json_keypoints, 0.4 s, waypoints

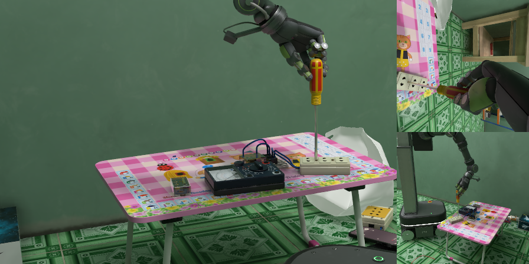R 278 -416 513, -52 22 -83, -28 -96 -7, 16, tips 16 36 112, 25 66 113, 2 69 115, -12 46 59, -26 43 54. Camera -175 918 766, 47 -85 -26, -88 -47 -5
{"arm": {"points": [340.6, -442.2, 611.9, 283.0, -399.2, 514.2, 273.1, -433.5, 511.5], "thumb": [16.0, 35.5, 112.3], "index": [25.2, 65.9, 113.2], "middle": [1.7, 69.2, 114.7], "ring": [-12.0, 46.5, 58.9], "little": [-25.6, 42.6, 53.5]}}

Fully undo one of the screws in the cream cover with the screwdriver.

{"arm": {"points": [336.3, -447.3, 611.3, 275.7, -412.7, 513.1, 271.4, -433.3, 510.8], "thumb": [23.2, 68.8, 93.6], "index": [23.2, 49.7, 108.5], "middle": [5.3, 47.6, 104.6], "ring": [-12.0, 46.5, 59.5], "little": [-25.5, 42.7, 53.6]}}
